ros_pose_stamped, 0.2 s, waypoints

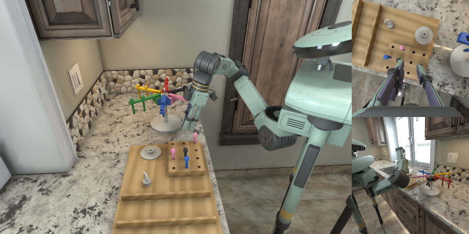R 529 216 182, 19 24 -95, 78 -63 0, 30. Base. Camera 146 832 654, 49 -70 -52, -82 -57 -2
pose: {position: {x: 0.5286, y: 0.2162, z: 0.1823}, orientation: {x: -0.891, y: -0.426, z: -0.140, w: 0.068}}
gripper: {position: 0.0304}
base: {forward: 0.0000, left: 0.0000, turn_left: 0.000}

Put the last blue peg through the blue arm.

pose: {position: {x: 0.5020, y: 0.2562, z: 0.1633}, orientation: {x: -0.888, y: -0.433, z: -0.140, w: 0.069}}
